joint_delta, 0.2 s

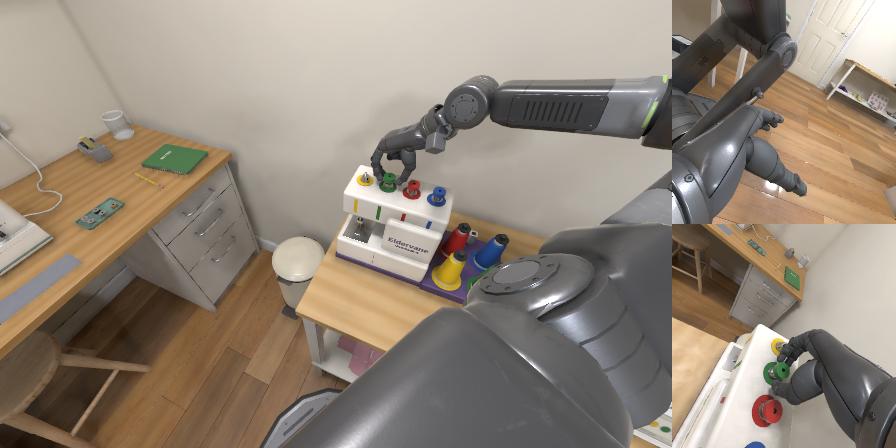R joints 33 108 -43 117 104 -39 -10, 362 -440 1025, 1 -2 -100, 94 35 0, 28, tips 15 26 124, 23 68 125, 6 68 125, -10 43 56, -22 42 51. L joints -2 18 -26 31 41 -94 -107, -83 334 539, -77 44 -47, 51 86 -3, 96, tips 15 12 123, 21 -106 124, 4 -106 125, -13 -107 122, -28 -104 102. Torso joints 330. Base. Head -37 49. Camera 58 -48 1419, 51 -40 -76, -61 -80 1

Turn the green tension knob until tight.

R582433466411650368206503t500498500i500501500m500502500r500500504l500499503 L497502501508501497503500 T499 B500500500
